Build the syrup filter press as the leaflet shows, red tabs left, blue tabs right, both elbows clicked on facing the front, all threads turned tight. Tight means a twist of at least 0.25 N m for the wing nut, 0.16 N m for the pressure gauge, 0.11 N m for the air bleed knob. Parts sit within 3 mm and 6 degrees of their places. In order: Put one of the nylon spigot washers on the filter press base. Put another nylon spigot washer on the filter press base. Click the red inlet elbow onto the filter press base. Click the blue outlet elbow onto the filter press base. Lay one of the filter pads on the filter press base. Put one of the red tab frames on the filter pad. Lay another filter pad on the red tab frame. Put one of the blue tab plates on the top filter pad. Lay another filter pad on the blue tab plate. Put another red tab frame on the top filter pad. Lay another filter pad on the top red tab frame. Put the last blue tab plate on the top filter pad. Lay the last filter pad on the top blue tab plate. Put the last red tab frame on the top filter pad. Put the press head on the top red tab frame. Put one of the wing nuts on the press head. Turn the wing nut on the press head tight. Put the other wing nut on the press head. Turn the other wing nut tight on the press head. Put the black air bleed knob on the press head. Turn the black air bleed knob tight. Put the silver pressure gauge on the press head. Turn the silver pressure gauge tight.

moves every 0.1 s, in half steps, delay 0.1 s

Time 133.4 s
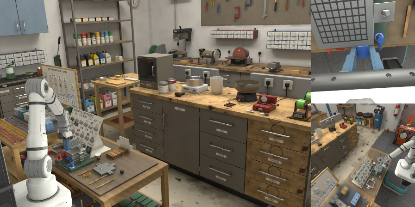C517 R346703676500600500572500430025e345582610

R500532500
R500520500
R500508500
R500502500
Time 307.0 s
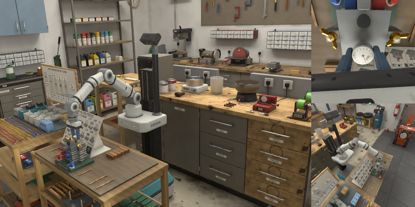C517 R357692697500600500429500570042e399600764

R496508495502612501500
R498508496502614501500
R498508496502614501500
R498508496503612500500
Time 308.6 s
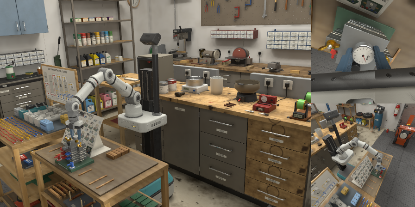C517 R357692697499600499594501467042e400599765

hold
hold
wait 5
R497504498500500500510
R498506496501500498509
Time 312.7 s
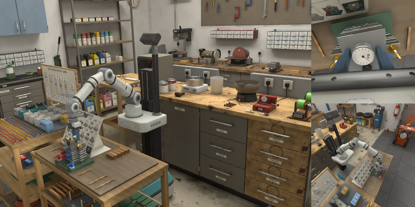C517 R357693697499600499565500424051e400599765

hold
R498504496501502498460
R498502496501510498460
R495502496500548500460
R498502496500588500460
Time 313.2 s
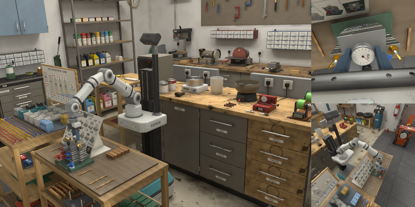C517 R357693697500600500563500423044e400600764

R498502496502610501490
R498502496502614501490
R497502498502614501490
R497502498502614501500
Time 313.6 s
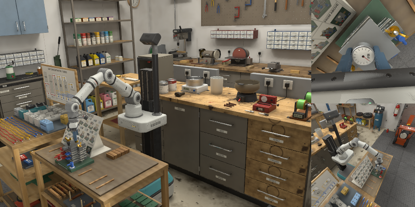C517 R357693697499600500488500401042e400599764

R497502498502616501500
R497502498503616500500
R497502498503614500500
R497502498503614500500
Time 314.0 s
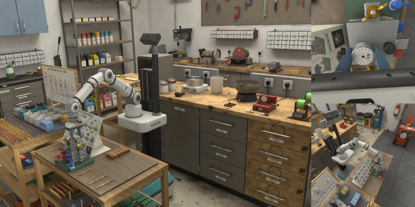C517 R357693697499600500425499433042e400600764

R497502498503616500500
R497502498503616500500
R498502496503614500500
R498502496501614498500
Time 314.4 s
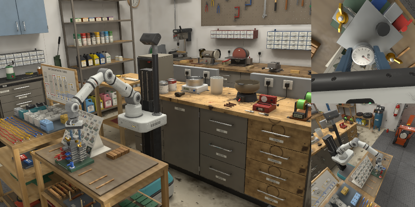C517 R357693697499600500400499509042e400600764

R500502497501616498500
R500502497501616498500
R500502497501614498500
R498502496501614498500
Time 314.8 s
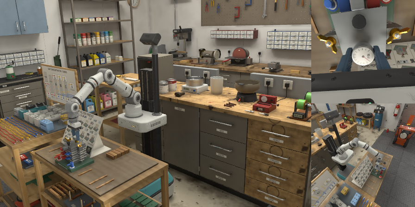C517 R357693697500600500439500579042e399600764

R498502496501616498500
R498502496501616498500
R498502496500614500500
R498502496500614500500
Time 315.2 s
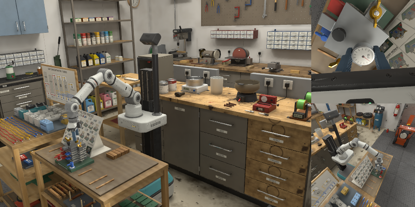C517 R357693697500600500527500596042e399600764

R498502496501614498500
R498502496500616500500
R498502496500616500500
R498502496501614498500
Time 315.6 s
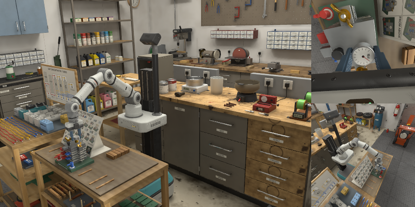C517 R357693697500600499589501546042e399599764

R498502496501614498500
R498502496501608498500
R498502496501570498500
hold
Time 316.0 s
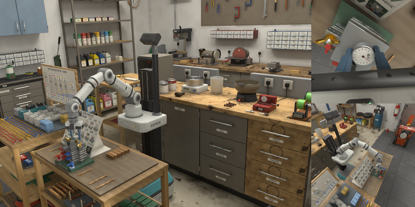C517 R357693697499600499596500471042e400599764

R498502496501504498500
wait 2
R498502496501500498510
R498502496501490498509
R498502496501452498500
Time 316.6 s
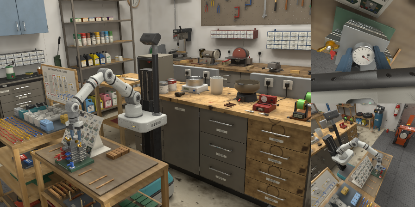C517 R357693697499600499594500467042e400599764

R498502496501412498500
R498504496501392498500
R498502496500386500500
R498502496498384499500
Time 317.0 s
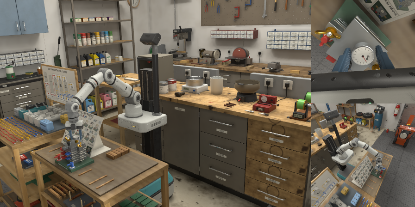C517 R357693697500600500598500518051e399600764

R497502498498386499500
R495504496501386498500
R496502495500386500500
R498502496500384500500
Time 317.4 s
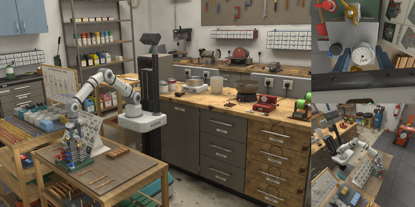C517 R357693697500600500554500584051e399600764

R497502498500386500500
R498502496501386498500
R496504495501386498500
R498502496501384498500
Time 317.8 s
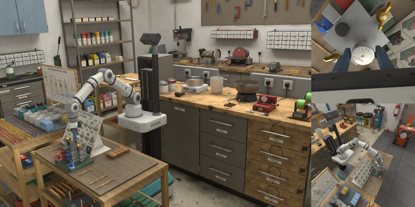C517 R357693697500600500475500597051e399600764

R497502498498384499500
R496502495498386499500
R495502496500386500500
R498504496500386500500
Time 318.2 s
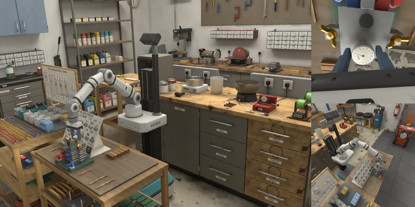C517 R357693697500600500408500538051e399600764

R498502496500386500500
R498502496500386500500
R496502495500386500500
R496504495501386498500
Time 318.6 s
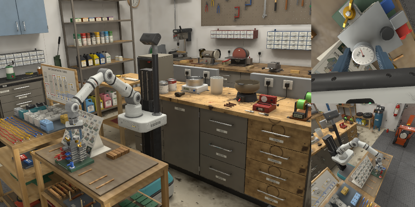C517 R357693697499600501409500459051e400600764

R495502496501384498500
R497502498500384500500
R498502496498386499500
R498502496498386499500
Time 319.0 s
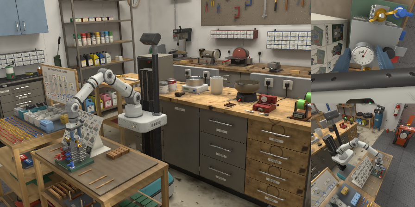C517 R357693697499600500469500405051e400600764

R496504495500386500500
R496502495500386500500
R496502495500392500500
R496504495500430500500
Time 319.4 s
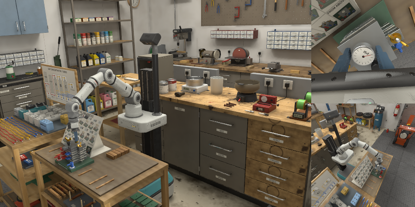C517 R357693697499600500539500408051e400599764

hold
R498502496
hold
hold
R498502496501500498500
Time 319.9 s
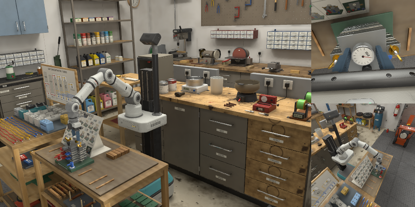C517 R357693697499600500565500424051e400599764

R496502495501500498460
R496504495500502500460
R498504496500526500460
R498504496500568500490
